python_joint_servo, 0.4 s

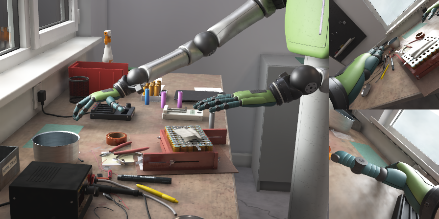R joints 51 18 -46 35 7 -21 48, 804 -290 15, 38 -2 -93, 92 -14 37, 87, tips 123 4 33, 21 106 124, 4 106 125, -13 107 122, -29 103 103. L joints 38 49 -39 82 79 -33 -25, 672 299 145, 36 -20 -91, -78 47 -41, 30, tips 55 -104 75, 27 -143 97, 4 -154 102, -17 -145 97, -40 -123 85. Camera 1429 1231 529, -50 -82 -27, -86 51 3
right.servo_j([0.887, 0.312, -0.811, 0.610, 0.116, -0.364, 0.830])
right.gripper.move(0.087)
right.move_thumb(0.123, 0.004, 0.033)
right.move_index(0.021, 0.106, 0.124)
right.move_middle(0.004, 0.106, 0.125)
right.move_ring(-0.013, 0.107, 0.122)
right.move_little(-0.029, 0.103, 0.103)
left.servo_j([0.658, 0.860, -0.678, 1.432, 1.382, -0.571, -0.434])
left.gripper.move(0.030)
left.move_thumb(0.055, -0.104, 0.075)
left.move_index(0.027, -0.143, 0.097)
left.move_middle(0.004, -0.154, 0.102)
left.move_ring(-0.017, -0.145, 0.097)
left.move_little(-0.040, -0.123, 0.085)

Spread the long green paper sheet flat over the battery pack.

right.servo_j([0.889, 0.298, -0.805, 0.577, 0.100, -0.343, 0.837])
right.gripper.move(0.086)
right.move_little(-0.028, 0.104, 0.102)
left.gripper.move(0.029)
left.move_thumb(0.055, -0.104, 0.074)
left.move_middle(0.004, -0.153, 0.102)
left.move_ring(-0.017, -0.145, 0.098)
left.move_little(-0.039, -0.123, 0.085)
